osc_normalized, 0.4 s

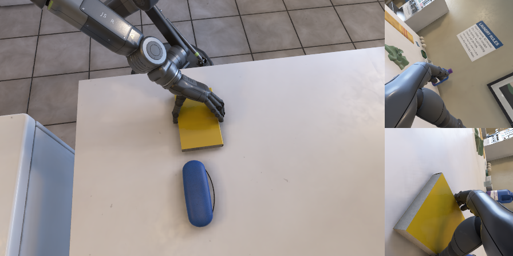R 473 -417 12, 38 -35 -86, 70 71 2, 96, tips 15 -14 121, 20 113 120, 4 109 124, -13 108 121, -28 103 103. L 465 -64 416, 50 -85 16, -87 -50 5, 96, tips 15 12 123, 21 -106 124, 4 -106 125, -13 -107 122, -28 -104 102. Camera 650 -682 639, -25 33 -91, 80 60 0

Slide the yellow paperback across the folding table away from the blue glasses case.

[-0.251, -0.297, -0.004, 0.000, 0.000, 0.000, -0.99, -0.002, -0.006, 0.000, 0.006, 0.013, -0.006, 0.000, 0.000, 0.000, 0.000, 0.000, 0.000, 0.000, 0.000, 0.000, 0.000, 0.000, 0.000, 0.000, 0.000, 0.000, -1.00, 0.000, 0.000, 0.000, 0.000, 0.000, 0.000, 0.000, 0.000, 0.000, 0.000, 0.000, 0.000, 0.000, 0.000, 0.000]
